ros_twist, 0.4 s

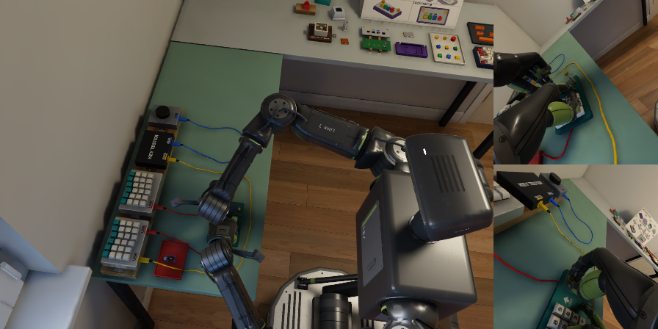R 489 -167 50, -2 -4 -100, 2 -100 4, 4, tips 15 37 123, 24 60 125, 6 53 123, -10 43 56, -22 42 50. L 440 -74 12, 0 -11 -99, -4 99 -11, 0, tips 33 -78 94, 28 -111 121, 6 -40 64, -10 -38 59, -22 -38 55. Base. Camera 379 390 1140, 3 -55 -84, -99 -12 4

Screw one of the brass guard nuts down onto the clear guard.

right_twist: {linear: {x: 0.003, y: 0.003, z: 0.010}, angular: {x: 0.02, y: -0.01, z: 0.85}}
right_gripper: {position: 0.012}
right_thumb: {thumb_x: -0.011, thumb_y: -0.037, thumb_z: 0.009}
right_index: {index_x: 0.004, index_y: 0.034, index_z: 0.008}
right_middle: {middle_x: 0.000, middle_y: 0.020, middle_z: 0.004}
right_ring: {ring_x: 0.000, ring_y: 0.000, ring_z: 0.000}
right_little: {little_x: 0.000, little_y: 0.000, little_z: 0.000}
left_twist: {linear: {x: 0.001, y: 0.000, z: 0.000}, angular: {x: 0.00, y: 0.00, z: 0.00}}
left_gripper: {position: 0.000}
left_thumb: {thumb_x: 0.000, thumb_y: 0.000, thumb_z: 0.000}
left_index: {index_x: 0.000, index_y: 0.002, index_z: 0.000}
left_middle: {middle_x: 0.000, middle_y: 0.000, middle_z: 0.000}
left_ring: {ring_x: 0.000, ring_y: 0.000, ring_z: 0.000}
left_little: {little_x: 0.000, little_y: 0.000, little_z: 0.000}
cmd_vel: {linear: {x: 0.000, y: 0.000}, angular: {z: 0.000}}
